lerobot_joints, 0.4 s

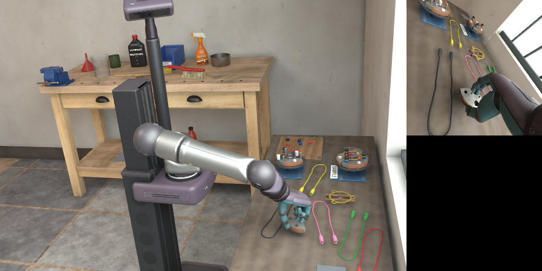R joints 83 61 73 81 -23 61 -69, 504 -269 34, 0 0 -100, 69 73 0, 31, tips 15 23 124, 23 69 125, 7 70 125, -10 40 59, -21 40 53. Torso joints 570. Base. Camera 662 -1427 829, -31 87 -39, 95 29 -10
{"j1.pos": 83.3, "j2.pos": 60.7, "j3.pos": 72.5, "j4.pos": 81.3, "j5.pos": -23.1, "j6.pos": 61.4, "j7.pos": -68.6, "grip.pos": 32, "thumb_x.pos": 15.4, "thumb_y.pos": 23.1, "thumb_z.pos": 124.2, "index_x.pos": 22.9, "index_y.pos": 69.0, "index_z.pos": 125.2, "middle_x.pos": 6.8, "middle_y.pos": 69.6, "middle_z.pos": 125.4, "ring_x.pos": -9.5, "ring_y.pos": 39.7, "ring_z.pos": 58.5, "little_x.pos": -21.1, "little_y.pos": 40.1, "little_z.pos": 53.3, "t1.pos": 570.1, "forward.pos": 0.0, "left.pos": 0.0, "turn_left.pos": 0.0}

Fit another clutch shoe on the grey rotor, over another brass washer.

{"j1.pos": 90.1, "j2.pos": 45.4, "j3.pos": 77.9, "j4.pos": 93.6, "j5.pos": -16.8, "j6.pos": 51.9, "j7.pos": -51.1, "grip.pos": 17, "thumb_x.pos": 17.1, "thumb_y.pos": 42.1, "thumb_z.pos": 119.4, "index_x.pos": 22.2, "index_y.pos": 60.2, "index_z.pos": 123.3, "middle_x.pos": 6.2, "middle_y.pos": 60.2, "middle_z.pos": 122.5, "ring_x.pos": -10.5, "ring_y.pos": 41.5, "ring_z.pos": 56.7, "little_x.pos": -21.3, "little_y.pos": 41.8, "little_z.pos": 51.2, "t1.pos": 570.3, "forward.pos": 0.0, "left.pos": 0.0, "turn_left.pos": 0.0}
